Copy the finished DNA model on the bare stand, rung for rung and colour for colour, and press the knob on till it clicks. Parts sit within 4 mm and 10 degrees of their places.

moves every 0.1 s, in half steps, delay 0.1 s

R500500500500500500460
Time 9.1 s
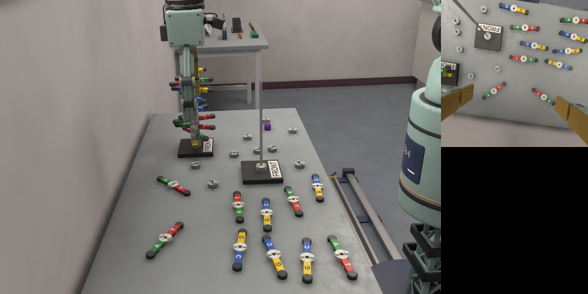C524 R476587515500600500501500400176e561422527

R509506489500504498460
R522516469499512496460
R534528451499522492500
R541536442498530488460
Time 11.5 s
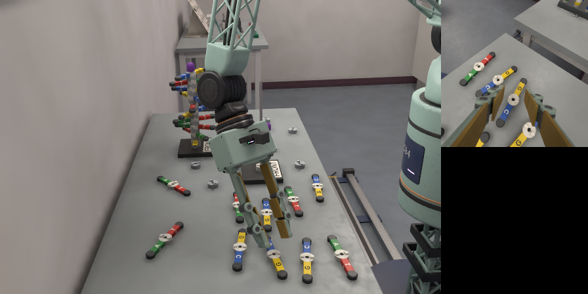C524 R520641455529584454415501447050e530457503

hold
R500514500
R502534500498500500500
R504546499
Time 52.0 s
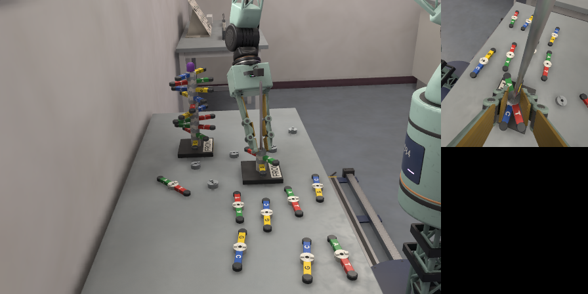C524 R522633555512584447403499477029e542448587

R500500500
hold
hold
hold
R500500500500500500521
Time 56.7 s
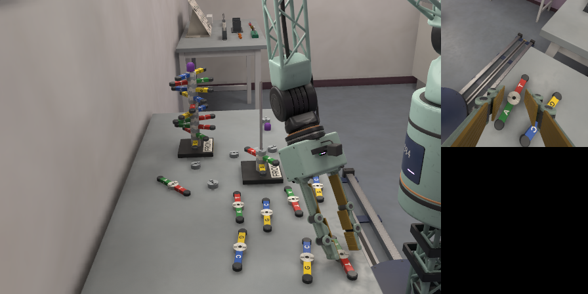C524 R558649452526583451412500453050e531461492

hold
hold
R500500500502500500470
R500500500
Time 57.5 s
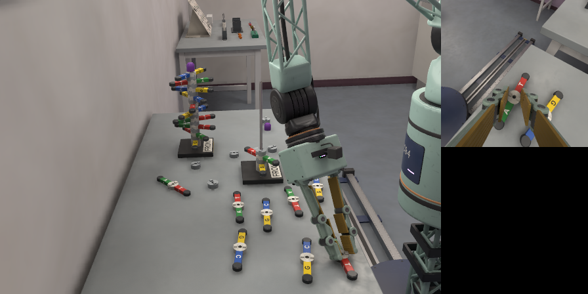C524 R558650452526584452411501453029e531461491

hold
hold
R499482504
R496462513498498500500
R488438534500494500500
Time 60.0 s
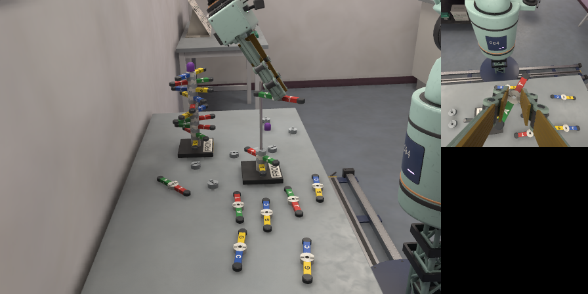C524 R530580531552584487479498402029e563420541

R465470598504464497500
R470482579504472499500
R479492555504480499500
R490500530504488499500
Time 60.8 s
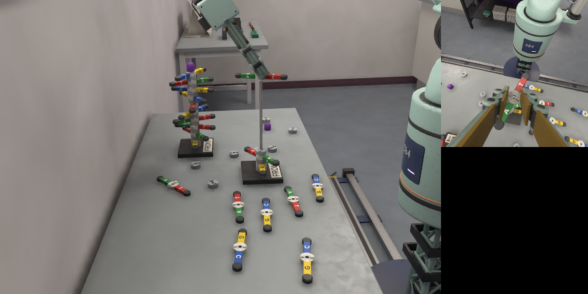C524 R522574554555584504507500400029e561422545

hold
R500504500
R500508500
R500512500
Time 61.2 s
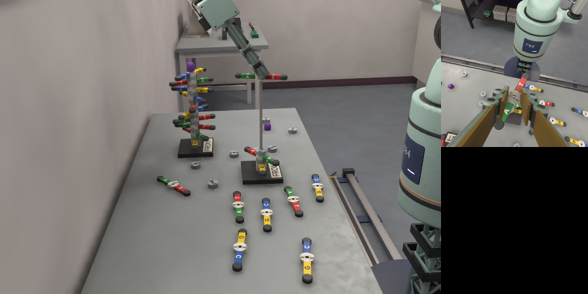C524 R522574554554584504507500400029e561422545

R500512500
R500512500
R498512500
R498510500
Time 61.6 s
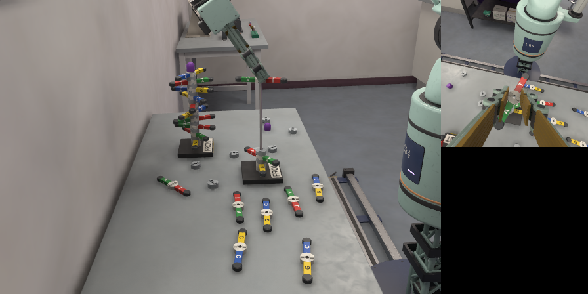C524 R522577554555584504507500400029e559423545

hold
hold
R500504500
R500530500
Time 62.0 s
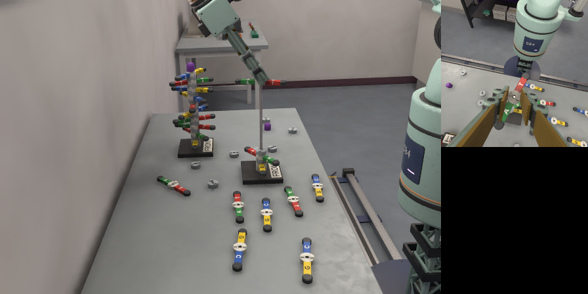C524 R521578554554584504507500400029e559424546

R500562500
R500592500
R500608500
R500616500
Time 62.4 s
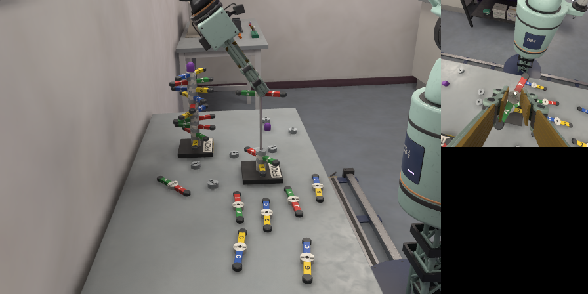C524 R521589554555583504507500400029e551429546

R500616500
R500608500
R500598500
R500580500
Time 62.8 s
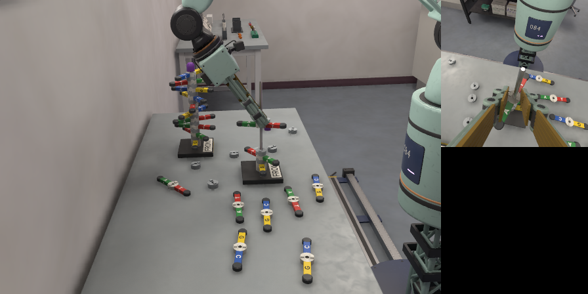C524 R521613554556583504507500400029e537443547

R500566500
R500546500
R500532500
R500514500
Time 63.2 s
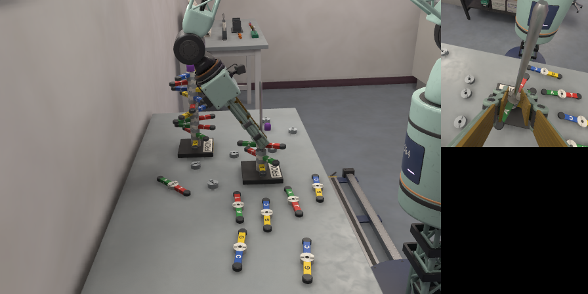C524 R521628554555583504507500400029e529452547

R500506500
hold
hold
R500500500
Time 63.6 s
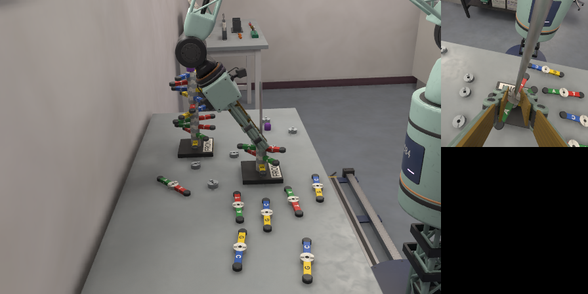C524 R522629554554584504507500400029e529453547

hold
hold
hold
R500500500500500500521
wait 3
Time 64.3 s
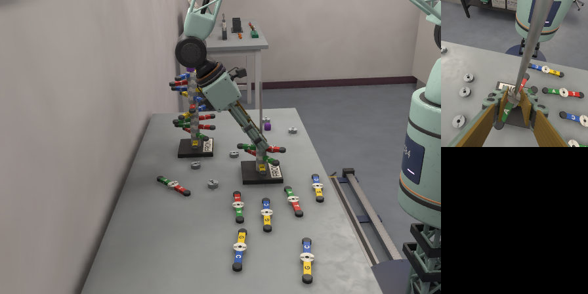C524 R522629554554584504507500400035e529453547

hold
hold
R492492501
R474474501
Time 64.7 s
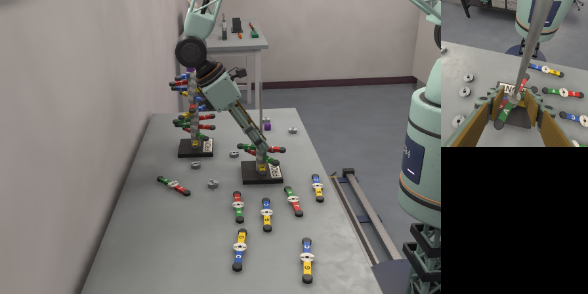C524 R521629554554584504507500400050e529453547

R459458508500500502500
R454456518
R460466534499498504500
R476486548499494506500
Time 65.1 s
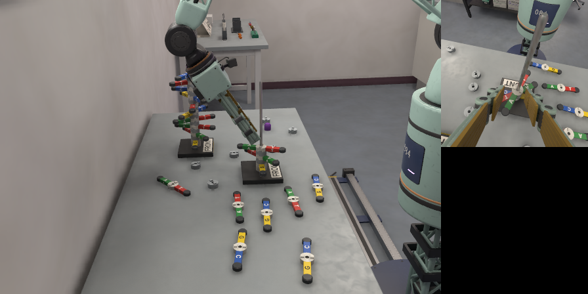C524 R513621557553585504508500400050e531450548

R500504563499490510500
R524522577500484512500
R548532586500478514500
R562538587500476514500
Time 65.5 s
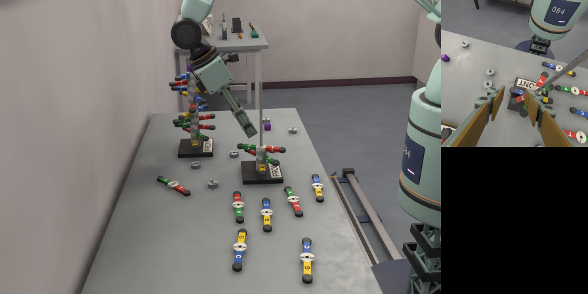C524 R515623570547588507516499401050e534448555

R570542584500478512500
R569546582499480510500
R567550576499482508500
R557550565501486506500
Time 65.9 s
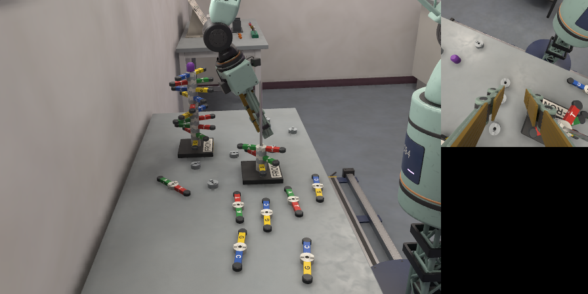C524 R528632587538592511530498405050e538445566

R541546549503490504500
R522532527
R510518511502498502500
hold
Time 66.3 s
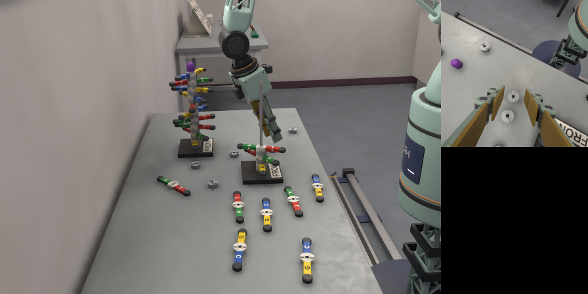C524 R535640596535593512535499406050e537449576

hold
hold
R502522500
R502544500502500500500
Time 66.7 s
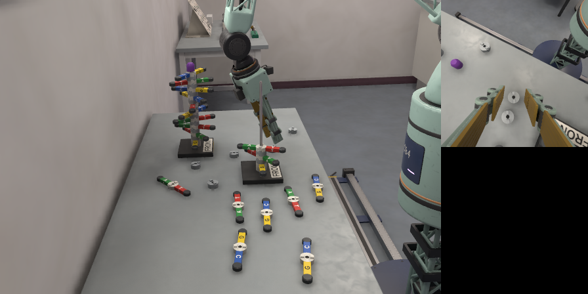C524 R536641596535593513535500406050e537449576

R500550500
R500536500
R500518500
hold
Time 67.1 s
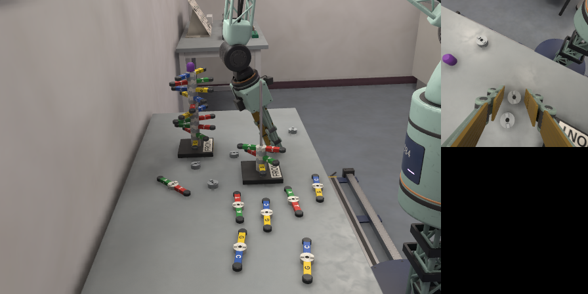C524 R536650596536592514535500406050e531456577

hold
hold
R500500502500500500470
hold
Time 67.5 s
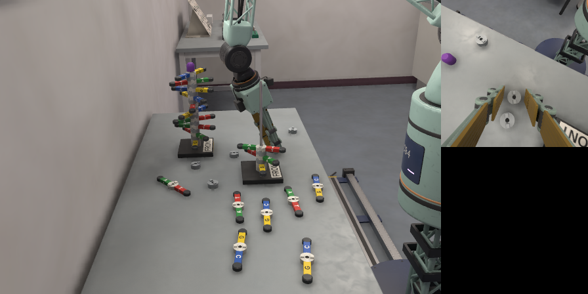C524 R536650596535593514535500406050e531457577

hold
hold
hold
hold
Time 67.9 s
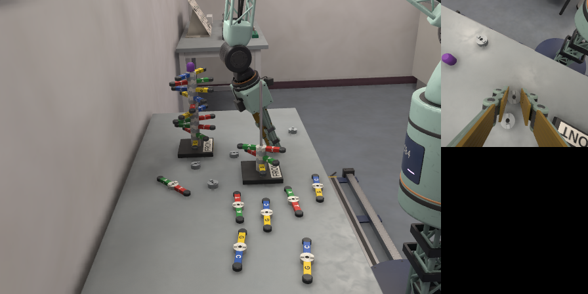C524 R536650596535593514535500406029e531457577

hold
hold
R499478494500492500500
R496450486500484500500
R495422476500472500500
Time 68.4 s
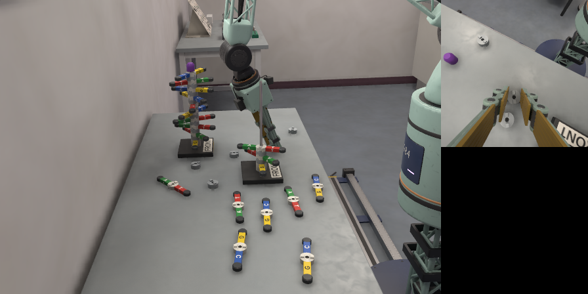C524 R536648596535593515539500408029e532456577

R492412471500466500500
R494406467500462498500
R492402467500462498500
R492400469499460496500
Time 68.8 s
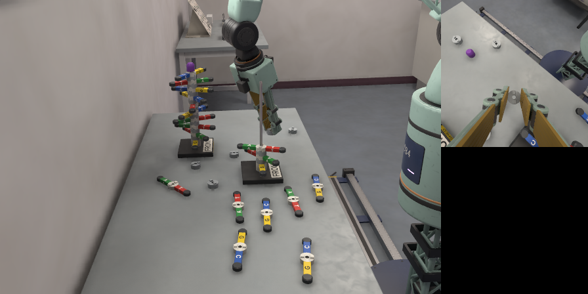C524 R534629590529593523560501420029e543440565

R494398467499462496500
R491396465502462498500
R489394463502462498500
R489392461500462498500
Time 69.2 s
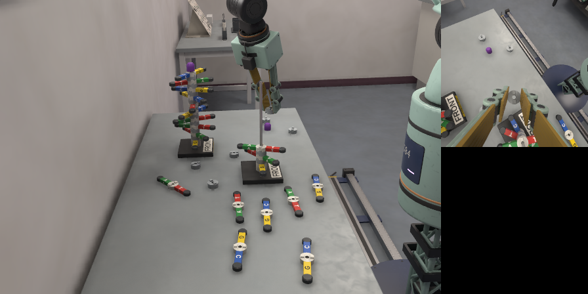C524 R532608583521593531580501440029e560423552

R486396457499462496500
R483404452499462496500
R481412446500462498500
R478426442500460498500
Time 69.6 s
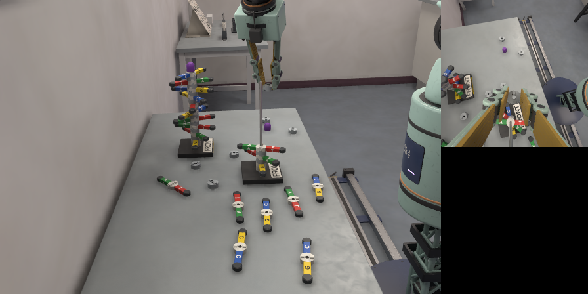C524 R529587573513593536594501465029e580410543

R478436440500460498500
R476454439500462498500
R478466438498462498500
R479484448498468500500
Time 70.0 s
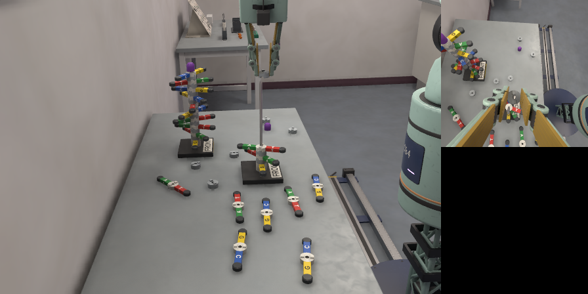C524 R525574561503592539600500492029e594403535

R483496462498478500500
R491504479498488500500
R497506492
R500504498498498500500
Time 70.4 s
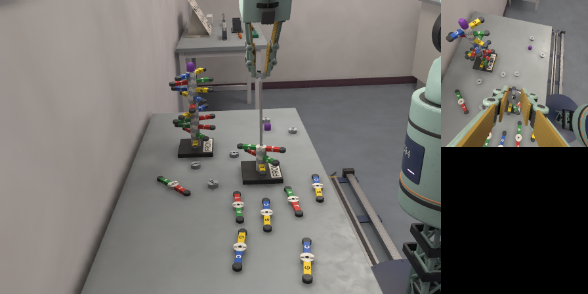C524 R522573554498592539600500507029e597402531

hold
R500502500498500500500
hold
R500500500
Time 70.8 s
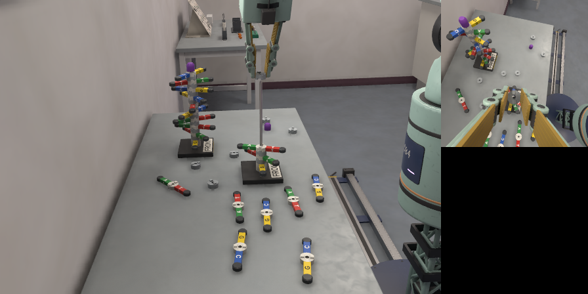C524 R522574554497593537600500507029e597402532

hold
R500504500
R500510500
R500514500
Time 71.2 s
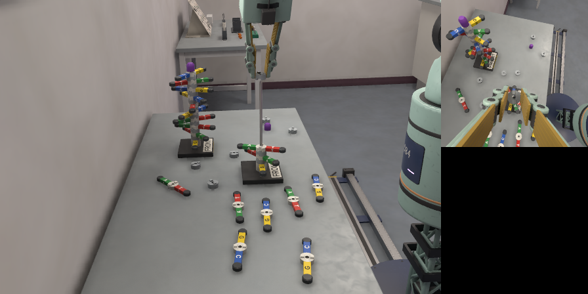C524 R522575554497593537600500507029e597402532

R502512500
R500512500
R500512500
hold
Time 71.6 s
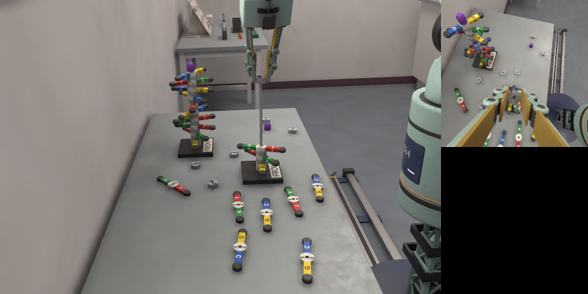C524 R523577554497593537600500507029e594403531

R500504500
hold
hold
R500528500
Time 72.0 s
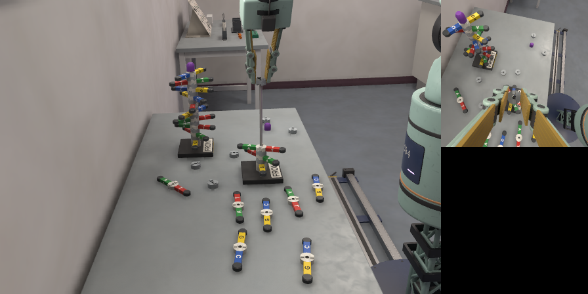C524 R522578554497593537600500507029e593404531

R500560500
R498592500
R500602500
R498612500
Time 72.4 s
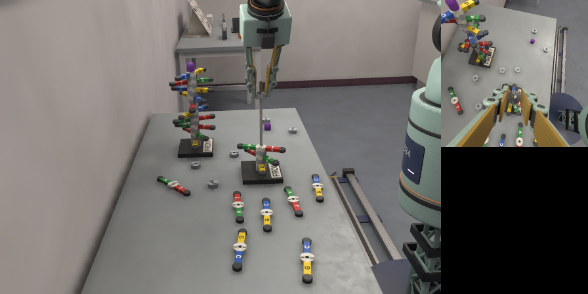C524 R523591554498593538600499507029e583408530

R500610500
R500604500
R500592500
R500576500
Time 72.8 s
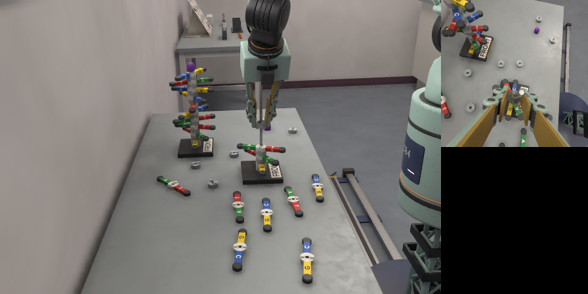C524 R522613554498592538600499507029e562421527

R500560500
R500544500
R500530500
R500514500
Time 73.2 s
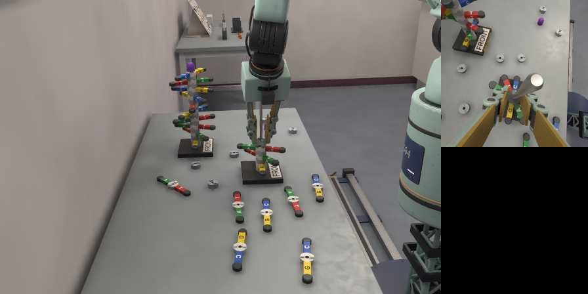C524 R523625554497593538600500507029e550431526

R500504500
hold
hold
R500500500
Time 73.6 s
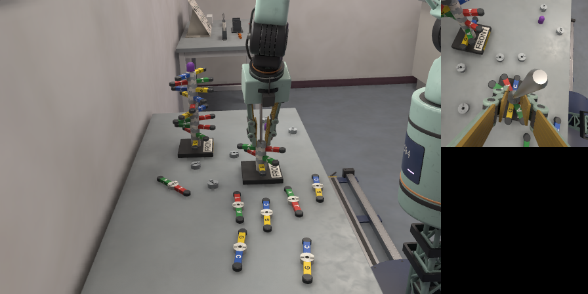C524 R523626554497593537600500507029e549432526

hold
hold
hold
R500500500500500500521
hold
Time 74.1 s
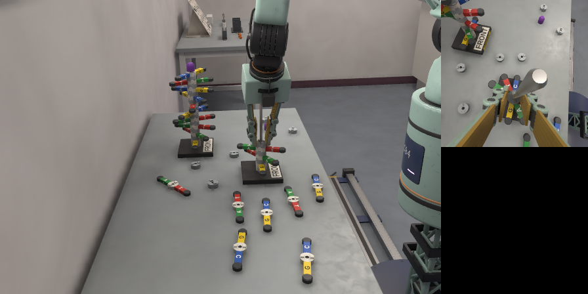C524 R523626554497593537600500507029e549432526

hold
hold
hold
hold
R499494494
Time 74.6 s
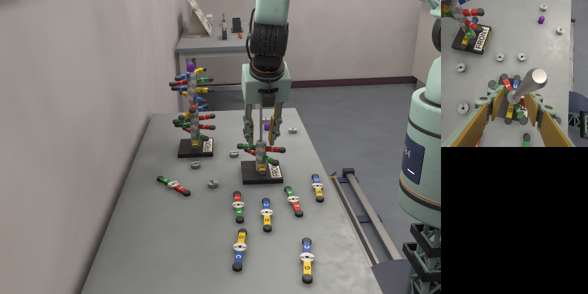C524 R523626554497593537600500507050e549432526

R497482478
R494472458
R488472437
R479484418
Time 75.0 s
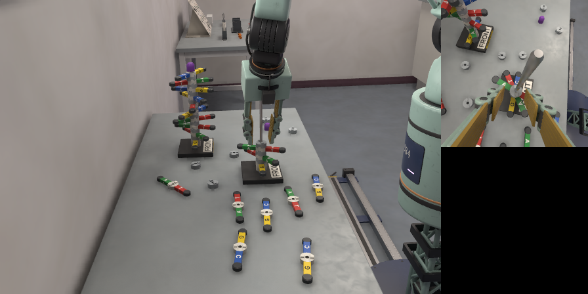C524 R522622548497593537600501507050e552430523

R469500405500502498500
R461520402
R453538405
R452548410498502500500
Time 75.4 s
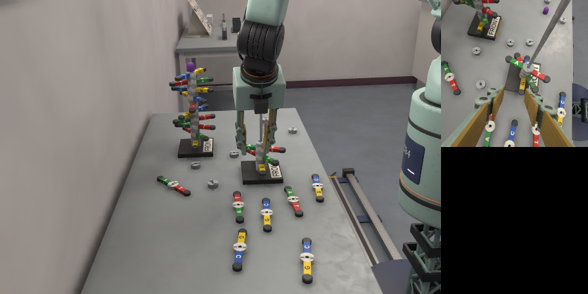C524 R515623529498592538600499506050e553432509

R450556416498506500500
R454560423498506502500
R461562437496504503500
R472554453496504503500
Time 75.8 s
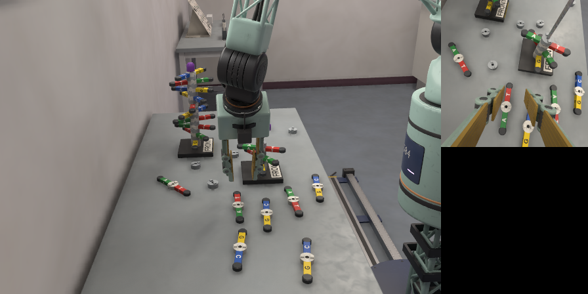C524 R506634512500592539600499502050e544444496

R483536476
R493520491
hold
R500504500
